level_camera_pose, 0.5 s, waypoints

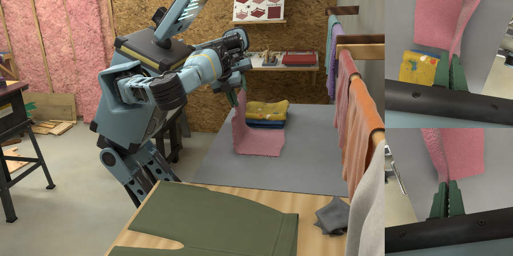R 135 466 1378, 31 94 14, 93 -26 -27, 4. L 194 464 1566, 18 94 -29, -93 27 27, 3. Base. Camera 1512, -3 38 93, 100 7 0
R534617595531594514593474473004 L549616642518594471407527527003 B500500500

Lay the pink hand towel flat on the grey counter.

R514636600506597522596500472000 L529636647493597478404500528000
